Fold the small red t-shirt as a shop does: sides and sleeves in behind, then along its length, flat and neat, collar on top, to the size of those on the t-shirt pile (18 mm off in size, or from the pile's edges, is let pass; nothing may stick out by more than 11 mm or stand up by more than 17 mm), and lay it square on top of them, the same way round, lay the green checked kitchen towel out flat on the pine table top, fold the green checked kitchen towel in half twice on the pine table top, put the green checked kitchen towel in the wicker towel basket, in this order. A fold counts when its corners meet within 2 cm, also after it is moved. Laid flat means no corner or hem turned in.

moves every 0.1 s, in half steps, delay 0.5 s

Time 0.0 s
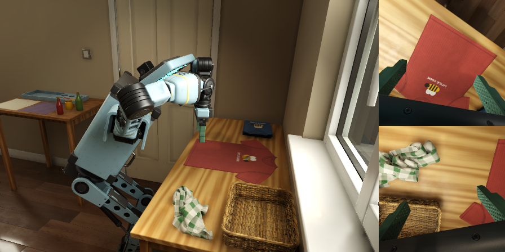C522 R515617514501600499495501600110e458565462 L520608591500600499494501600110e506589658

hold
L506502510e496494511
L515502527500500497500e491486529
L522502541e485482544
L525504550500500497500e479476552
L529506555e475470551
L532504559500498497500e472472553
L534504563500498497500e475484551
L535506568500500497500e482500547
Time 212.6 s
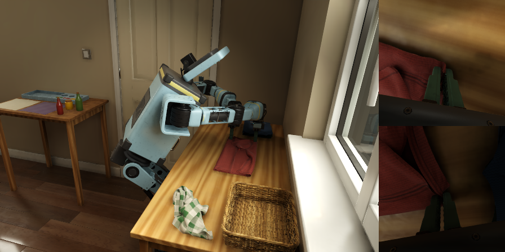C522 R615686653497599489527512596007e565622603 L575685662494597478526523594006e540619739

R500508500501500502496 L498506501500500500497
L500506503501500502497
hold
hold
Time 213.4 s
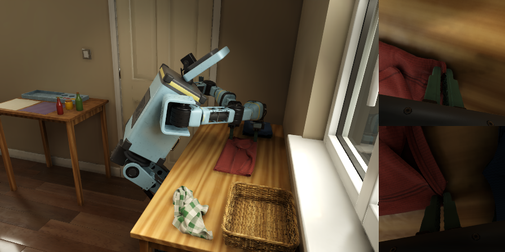C522 R615686653497599488527512596007e565623604 L575685662493597477526524593008e540619739

hold
hold
hold
hold
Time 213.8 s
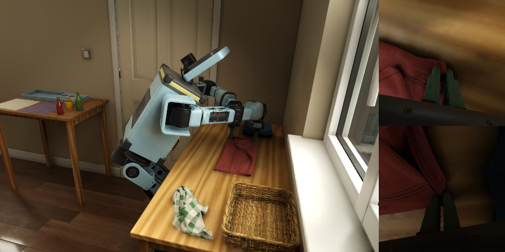C522 R615686653497599488527512596007e565622604 L575685662493597477526524593008e539619739

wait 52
R499498493502500499500 L500496497506500498500
R497492484504500499500 L499492493515500495500
R496486477507500499500 L498488489517500496500
R495484475509500498495 L497484487517500496495
R495482475507500496500 L495482485519500494500
R492480475509500498500 L495480485519500494500
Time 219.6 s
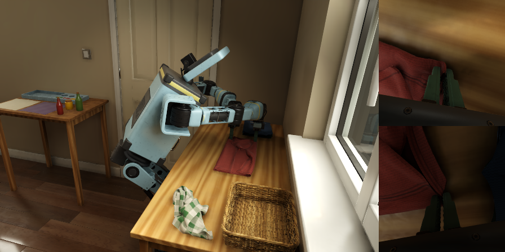C522 R615686653497599488526512596007e567622601 L575685662493597477526524594008e540618739

R493478477511500498500 L496478483519500494500
R495478475516500497500 L494476481522500495500
R493476477520500496500 L493476480522500495500
R495476478522502495500 L493476477522500495500
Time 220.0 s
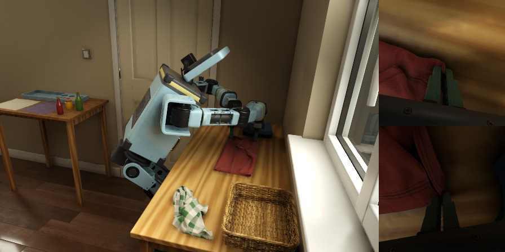C522 R614683648499600494527506596003e573622587 L574682660497599490527511596004e545614733

R495480478522500495500 L493480477522500495500
R493484477522500495500e501502428 L493482477519500494500e517472446
R492488475519500497500 L492488475517500496500
R491492474516500497500 L491492474517500496500
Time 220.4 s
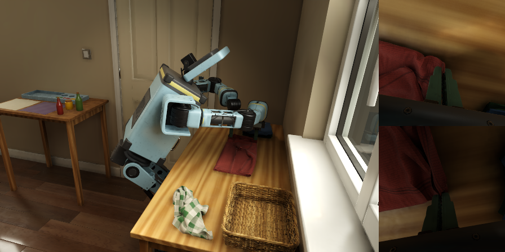C522 R612678643502600504527496596003e576621571 L573677656501600505527494596004e550608723

R492496472515500495500 L491496474515500495500
R491496471513500497500 L491496471513500497500
R491496471513500497500 L491496471513500497500
R491498471511500498500 L490496469510500497500
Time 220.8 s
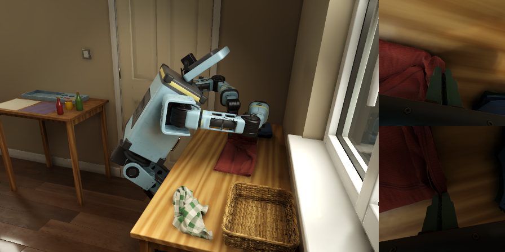C522 R610673638506597522526477594003e576622556 L571672649506597522526477594004e555603711

R488502468510500499500 L488500468509500498500
R490502467507500499500 L488502468507502499500
R488504465506500498500 L487504466506500498500
R488506465506500498500 L488506465506500498500
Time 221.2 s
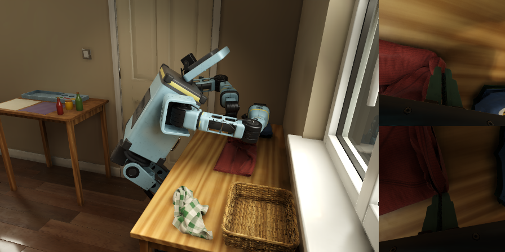C522 R608672632509595531525468591003e574624543 L570672644508595531525468591004e557602699

R490506469504500499500 L488506468506500498500
R492506475504500499500e487498469 L491504474504500499500
R494504487 L494504487
R499500496
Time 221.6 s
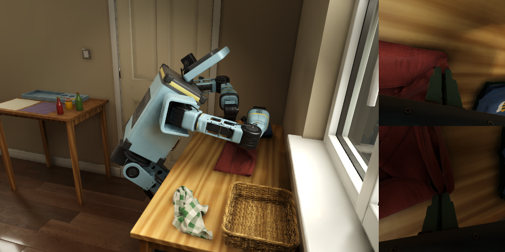C522 R606672625510592537525462589003e571627533 L567672637510592537525461589004e558602689

hold
hold
hold
hold
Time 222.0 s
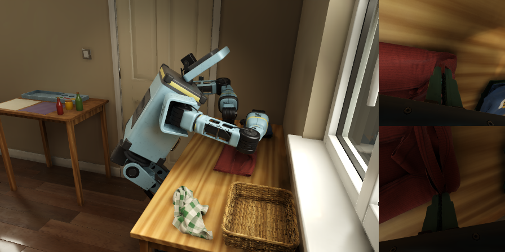C522 R604674618512591540524458587003e568627526 L565673630511591541524458587004e558603682

B498497500
B496491500
B493484500
B490479500
B487474500
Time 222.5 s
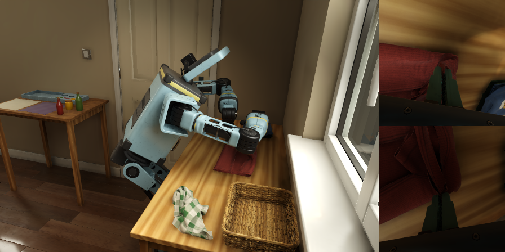C522 R604674618512591540524458587003e568627526 L565673630511591540525458587004e558603682

B485470500
B484468500
B483466500
B483466499
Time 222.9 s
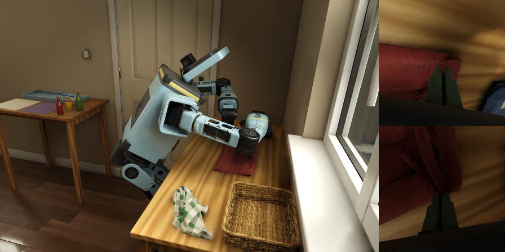C522 R602674614512591540524458588003e566627520 L563673626511591540525458588004e556603676

B484467499
B485469500
B486472500
B488476500
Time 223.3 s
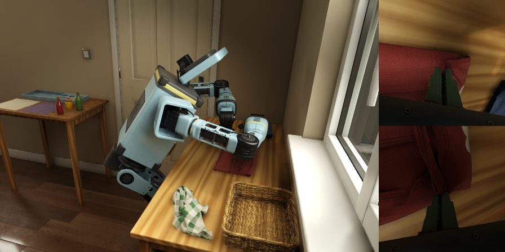C522 R597674599512591540524458587003e561627505 L558673611511591540525458587004e551603661

B491482500
L501500502 B494488500
B497493500
hold
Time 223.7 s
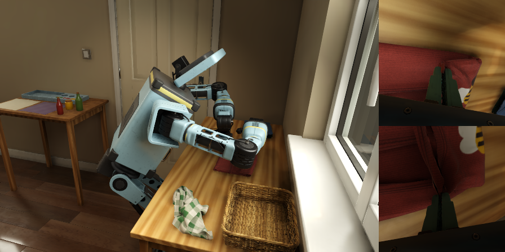C522 R593674583512591540525458587003e556627490 L553673595511591540525458587004e547603646

hold
hold
hold
hold
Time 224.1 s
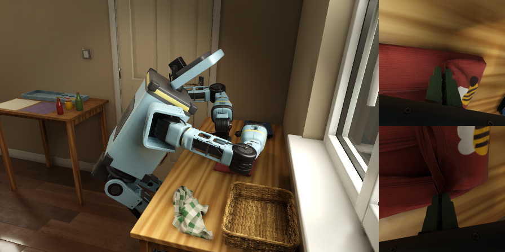C522 R590674576512591540525458587003e554627483 L551673587511591540525458587004e545603639

R498500491 L498500491
R495502485498500501500 L495502485498500501500
R493502480496500501500 L493502480496500501500
R493502477 L490502477
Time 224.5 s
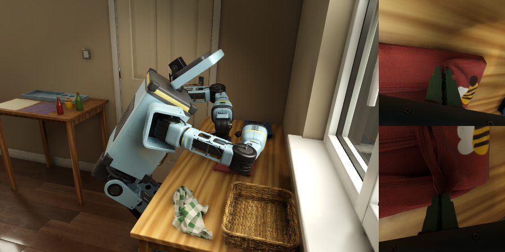C522 R590674576512591540525458587003e554627483 L551673588511591540525458587004e545603639

R493504474498500501500 L491504474497500500500
R492504472498500501500 L491504474
R492504472496500501500 L491504474497500503500
R492502472496500501500 L491504474496500501500
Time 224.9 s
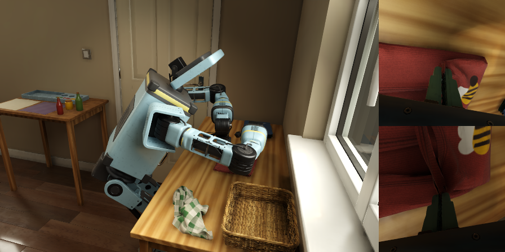C522 R589674573511591539525459588003e553627481 L550673585511591539525459588004e545604638

R492504475496500501500 L492504475496500501500
R492504475496500501500 L492504475496500501500
R493506477494498502500 L493506477496500501500
R495506478494500502500 L492508478494500502500
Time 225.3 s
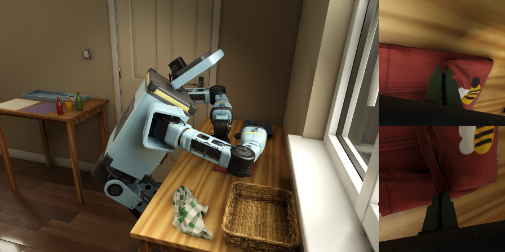C522 R587675567511592537525462589003e551626477 L548674579510592537525462589004e544606633

R495508478493500501500 L492508478491500502500
R495510478491500502500 L492510478490500503500
R495512478490500503500 L493512480490500503500
R493512480487500503500 L493512480489500502500
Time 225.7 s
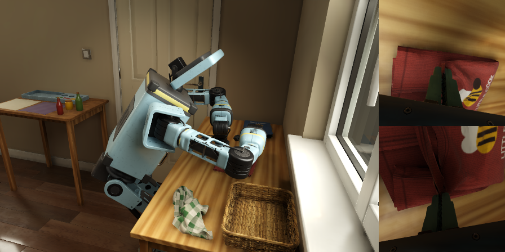C522 R586675562510593534525464590003e549626474 L547675574509593534525464590004e544607630

R493512480487500503500 L493512480489500502500
R494512481489500502500 L494510481490500503500e500506500
R496510483491500502500 L494510484490500503500e501504507
R497508487491500502500 L495508488490500503500
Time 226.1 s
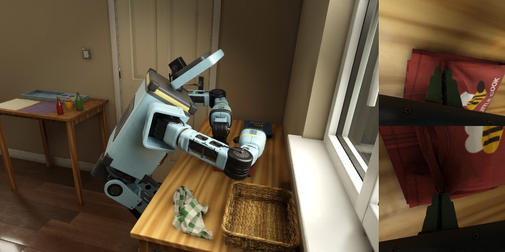C522 R584677557508595529526470592003e548626472 L545677569507596528526471592004e544610629

L498504494
R499502498
L499500498
hold
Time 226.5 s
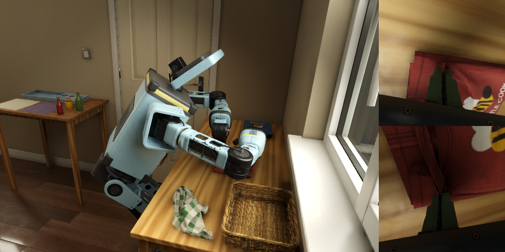C522 R583680553506598520526479594003e548625473 L544679565506598520526479594004e544612629

hold
hold
hold
hold
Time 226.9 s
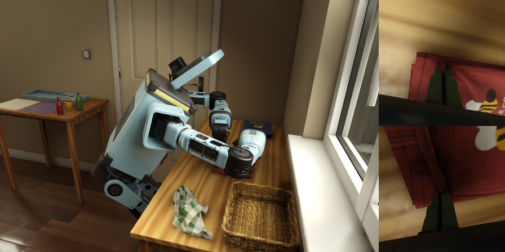C522 R582681552505598517526482595003e548625473 L543680564504598517527482595004e544612630

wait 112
R501488504498500501500e507490508 L501490504
R502476509e510484512 L502478509
R505468512497500500500e512482514 L502468511497500500500
R503464513e512482514 L503464513
R503462513 L505464515
R503466513 L503466513
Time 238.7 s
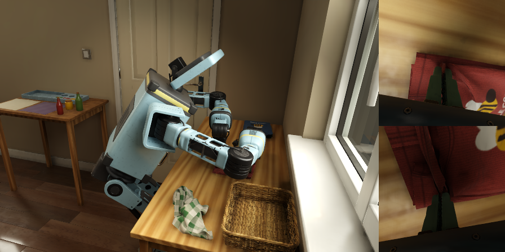C522 R582680552504598517526482595003e549625473 L543679564505598517527482595004e544612630

R503472510498500501500 L503472510498500501500
R502482506 L502480506
R500490500 L500490500
R499496493499500498500 L499496493
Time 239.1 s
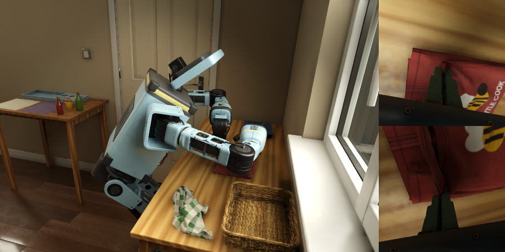C522 R583673554505599516526483595003e551621476 L544673566505599516527484595004e545608634

R497498487497500500500 L497500487498500501500
R495498485 L494500484
R496498483 L494500481
R496500480 L494498481
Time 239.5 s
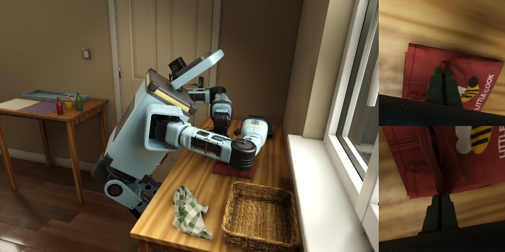C522 R584668556504599515527484595003e552619478 L544667568504599515527484595004e545606636

R496500483 L496498483497500500500
R497500487498500501500 L497500487
hold
hold
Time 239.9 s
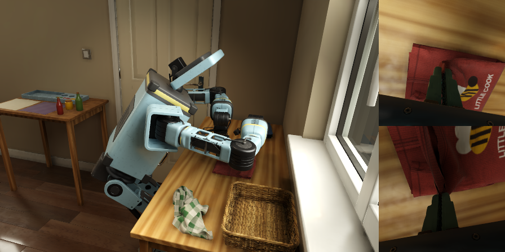C522 R583667554504599514526485595003e551619475 L543667565504599515527485595004e544606633

R500500500 L500500500
hold
hold
R500500497 L499502498
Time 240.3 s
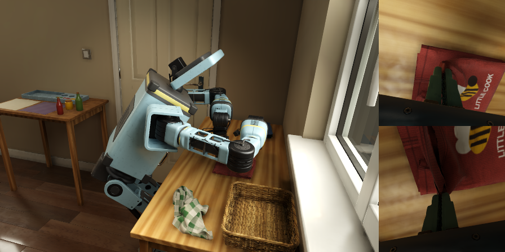C522 R582667550503599514527486595003e549619473 L543667562504599513527486595004e544606631

R499502493497500500500 L498502494498500501500
R498504491 L498502491
R498506491497500500500 L498504491497500500500
R498508491 L498508491497500500500
R498512494496500501500 L496514493496500501500
R498518494 L498518494
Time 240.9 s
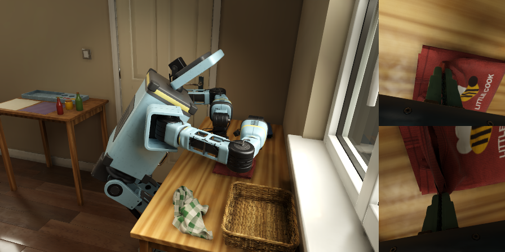C522 R582668549503599513526487596003e549619473 L542667561503599513527487595004e544607631

R499522493 L498522494496500501500
R499524493497500500500 L499522493e500508500
R499524493496500501500 L498522494498500501500e499506496
R498522494 L498524494497500503500
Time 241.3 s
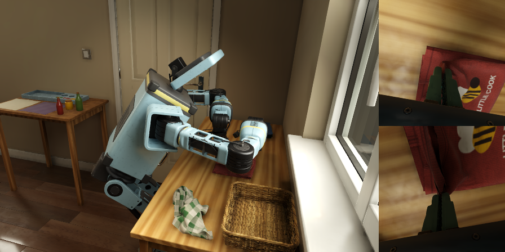C522 R581670548503599511526489596003e549619472 L542669560503599511527489596004e544608630

R498524494497500500500 L498524494496500501500
R498524494496500501500 L498524494
R499522496 L498524494497500500500
R500520494497500500500 L499520496496500501500
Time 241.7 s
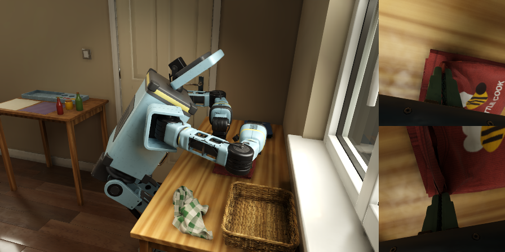C522 R581675546503600509527491596003e548621472 L542674558502600509527490596004e544610629

R499516496496500501500 L500514497496500501500
R499512498 L499510498496500501500
R500508500496500501510 L500508500496500501510
R501504502496500501506 L500504500496500501506
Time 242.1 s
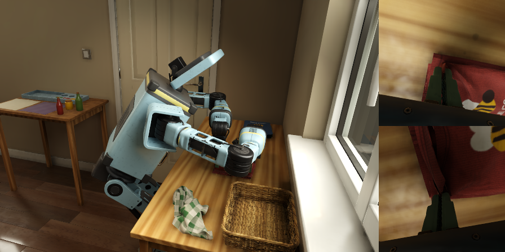C522 R580680545502600507526493596003e548623472 L541679557502600507527493596004e544614629

R503502503496500501512 L500502503497500503506
R501500504 L501500504497500503500
R501500504497500500510 L501500504496500501509
R501500504496500501500 L501500504
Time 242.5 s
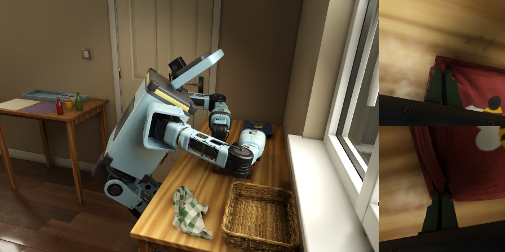C522 R580682544501600503527496596011e548624473 L541682557501600503527496596013e544616630

hold
L501500502
R500500500
hold
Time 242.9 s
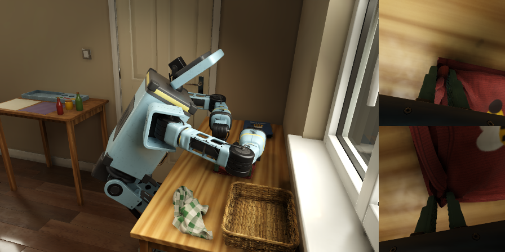C522 R581683545501600501527498596026e550624475 L541682557500600501527499596026e544617633

hold
hold
hold
hold
hold
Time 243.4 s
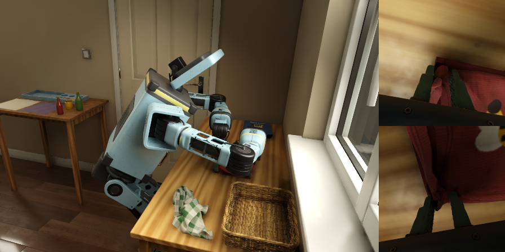C522 R581683546500600500527500596026e550624476 L541682558500600501527499596026e544617633

hold
hold
L500500500498500501500
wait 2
R499500496 L499500496
R498500491498500501500 L498500491
R497500487e498494494 L495500485497500500500
R494500484497500500503e495490488 L496500483497500500503
R493500482 L496500480
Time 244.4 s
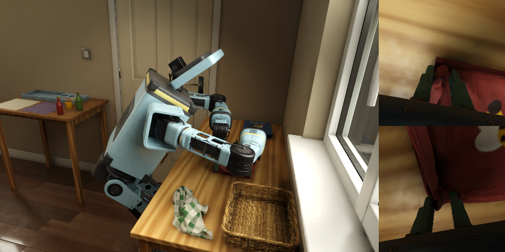C522 R581683546500600500527500596026e550624476 L541682558500600500527500596026e544617634

R494500481 L496500480498500501500
R493502480498500501500 L496500480
R494500481 L496500480497500500500
R494500481497500500500 L496500480
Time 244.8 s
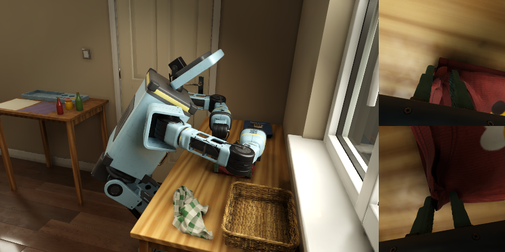C522 R579683543500600499527501596029e550623474 L541682554500600499527501596029e544618632

R494500481496500501500 L494502481497500500500
R496500483 L495502485
R497500484 L498500489496500501500
R497496487496500501500 L498494489e497516497
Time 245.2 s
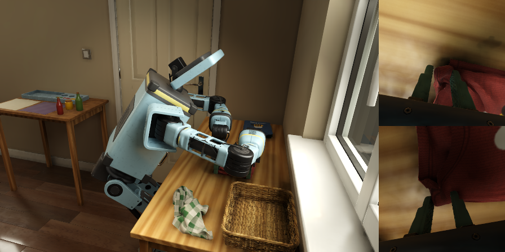C522 R578683539499600498527502596029e547622471 L540682551499600498527503596029e543619628

R498490489494500502500 L498490491496500501500e498518501
R499480490496500501500 L498482494494500502500e501506507
R499472490494500500500 L499474496494500502500
R501464492493500501500 L499468493496500501500
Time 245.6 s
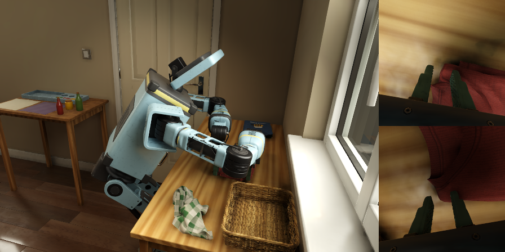C522 R577683535499600496527504596029e546622468 L539682547499600495527505596029e543619626

R501464492494500502500 L498466494496500501500
R503468492494500502500 L499468496494500502500
R502472493494500502500 L500474497494500502500
R499482496496500501500 L499484498496500501500
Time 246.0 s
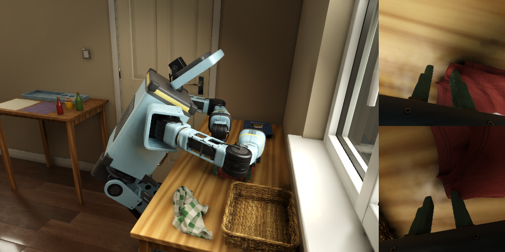C522 R577679533498600492527508596029e546620468 L538678545497600491527509596029e543621627

L499494498
hold
hold
hold
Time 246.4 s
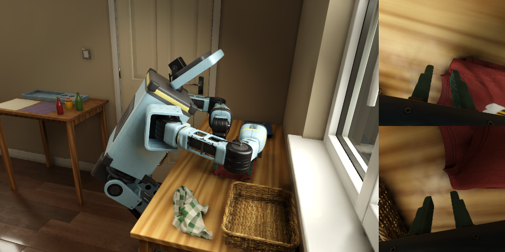C522 R577671531496599487526513596029e547617469 L538671544496599487527513595029e543619628

B501502499
B504507497
R501500502 B507513493
B510518490
B512523488
B514527485
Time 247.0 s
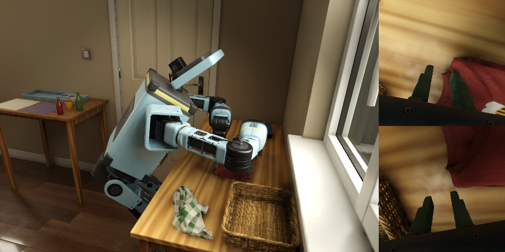C522 R577670531496599487527514595029e547617469 L538670544496599487527514595029e544619628

B516530483
B518533482
B519534482
B519534481
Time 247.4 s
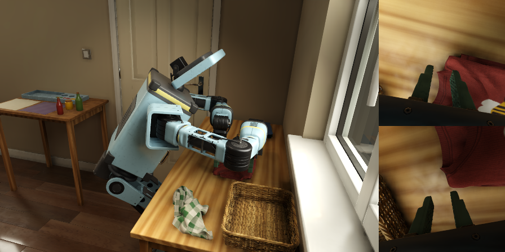C522 R578670534496599487529514595029e547617475 L540670549496599487529514595029e548619634

B519534481
B518533482
B516530484
B515527485
